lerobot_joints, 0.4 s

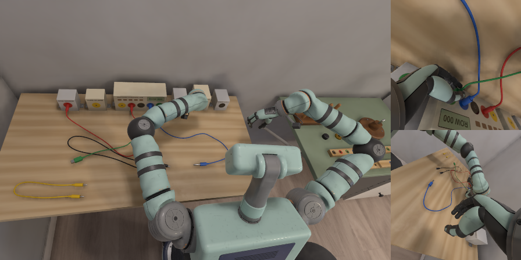R joints 144 90 -96 115 -65 71 134, 491 -161 963, 0 1 -100, 24 97 1, 26, tips 13 20 104, 18 59 105, 4 59 105. L joints 118 45 -87 81 114 -131 14, 662 215 843, 20 95 -24, -24 28 93, 10, tips 13 -29 105, 18 -48 106, 3 -55 106. Torso joints 66. Base. Camera 29 303 1653, 53 -24 -81, -15 -97 19
{"right_j1.pos": 143.7, "right_j2.pos": 90.0, "right_j3.pos": -96.2, "right_j4.pos": 114.7, "right_j5.pos": -65.5, "right_j6.pos": 71.4, "right_j7.pos": 133.8, "right_grip.pos": 33, "right_thumb_x.pos": 12.6, "right_thumb_y.pos": 19.6, "right_thumb_z.pos": 104.2, "right_index_x.pos": 17.8, "right_index_y.pos": 58.9, "right_index_z.pos": 104.8, "right_middle_x.pos": 3.6, "right_middle_y.pos": 58.5, "right_middle_z.pos": 105.1, "left_j1.pos": 117.8, "left_j2.pos": 45.4, "left_j3.pos": -87.5, "left_j4.pos": 80.8, "left_j5.pos": 114.4, "left_j6.pos": -131.2, "left_j7.pos": 13.7, "left_grip.pos": 13, "left_thumb_x.pos": 13.0, "left_thumb_y.pos": -28.7, "left_thumb_z.pos": 104.5, "left_index_x.pos": 17.9, "left_index_y.pos": -48.2, "left_index_z.pos": 105.6, "left_middle_x.pos": 3.3, "left_middle_y.pos": -55.1, "left_middle_z.pos": 105.6, "t1.pos": 66.4, "forward.pos": 0.0, "left.pos": 0.0, "turn_left.pos": 0.0}

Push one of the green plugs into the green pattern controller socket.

{"right_j1.pos": 143.7, "right_j2.pos": 90.0, "right_j3.pos": -96.2, "right_j4.pos": 114.7, "right_j5.pos": -65.5, "right_j6.pos": 71.4, "right_j7.pos": 133.8, "right_grip.pos": 33, "right_thumb_x.pos": 12.6, "right_thumb_y.pos": 19.2, "right_thumb_z.pos": 104.3, "right_index_x.pos": 17.6, "right_index_y.pos": 59.3, "right_index_z.pos": 104.9, "right_middle_x.pos": 3.6, "right_middle_y.pos": 58.5, "right_middle_z.pos": 105.1, "left_j1.pos": 117.8, "left_j2.pos": 45.4, "left_j3.pos": -87.5, "left_j4.pos": 80.7, "left_j5.pos": 114.3, "left_j6.pos": -131.2, "left_j7.pos": 13.6, "left_grip.pos": 0, "left_thumb_x.pos": 13.5, "left_thumb_y.pos": -37.8, "left_thumb_z.pos": 101.4, "left_index_x.pos": 17.1, "left_index_y.pos": -40.1, "left_index_z.pos": 103.2, "left_middle_x.pos": 3.2, "left_middle_y.pos": -51.5, "left_middle_z.pos": 104.1, "t1.pos": 66.4, "forward.pos": 0.0, "left.pos": 0.0, "turn_left.pos": 0.0}
